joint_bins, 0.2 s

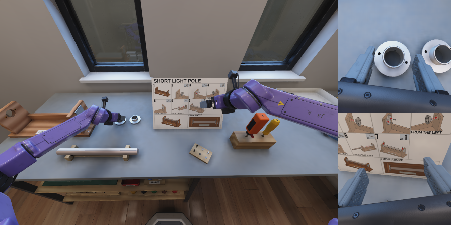R joints 129 64 64 123 57 66 33, 553 -197 244, 68 18 -71, 26 -97 0, 94. L joints 70 63 100 97 42 57 21, 645 317 47, 64 -8 -77, -12 -99 0, 64. Torso joints 686. Base. Head 0 45. Camera 132 0 604, 71 0 -71, 0 -100 0

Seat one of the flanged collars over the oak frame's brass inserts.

128 128 128 128 128 128 128 255 127 122 127 118 129 123 127 174 128 128 128 128 128 128
